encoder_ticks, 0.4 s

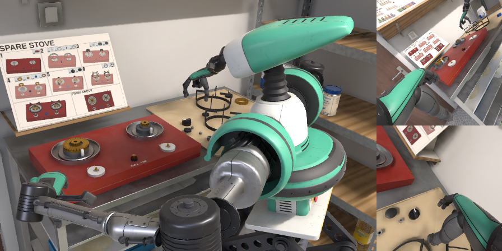R joints 121 96 -104 111 80 -59 15, 498 -444 121, 1 -1 -100, 100 3 1, 76, tips 15 1 125, 23 92 125, 6 92 125, -10 40 66, -21 39 60. L joints 59 99 -56 99 154 -53 -80, 478 382 120, 23 -32 -92, -52 76 -39, 90, tips 15 6 125, 21 -99 126, 4 -99 125, -12 -100 122, -28 -99 104. Torso joints 178. Base. Camera -115 938 729, 38 -81 -44, -89 -44 5
3426,3145,870,3310,2959,1374,2223,76,15,1,125,23,92,125,6,92,125,-10,40,66,-21,39,60,2715,3169,1408,3175,3806,1444,1136,90,15,6,125,21,-99,126,4,-99,125,-12,-100,122,-28,-99,104,178,0,0,2048

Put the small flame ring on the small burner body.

3490,3231,828,3209,3008,1361,2066,76,15,1,125,23,92,125,6,92,125,-10,40,66,-21,40,60,2714,3167,1407,3174,3804,1445,1136,90,15,6,125,21,-100,126,4,-99,125,-12,-100,122,-28,-100,105,179,0,0,2048
